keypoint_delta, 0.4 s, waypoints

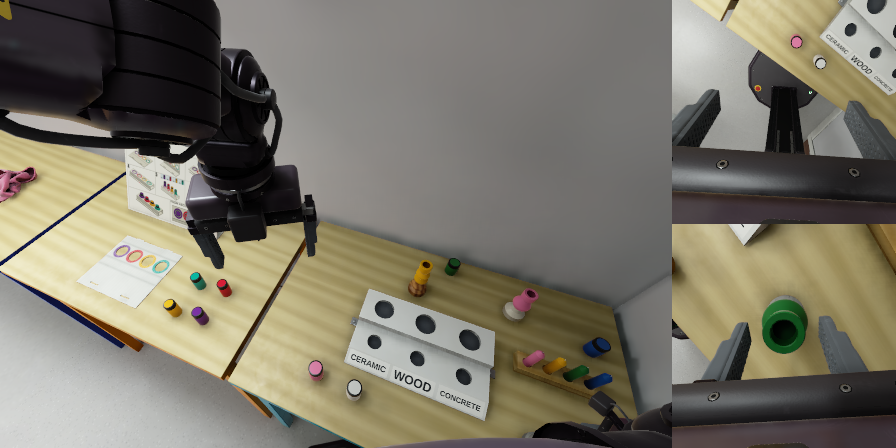R 447 708 60, -16 96 23, 81 0 59, 60. L -95 316 231, 0 100 0, 99 0 16, 110. Base. Camera 1652, 0 75 66, 100 0 0

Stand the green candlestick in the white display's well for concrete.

R498510503510499507489500492 L500500500499500499499500499 B500500500
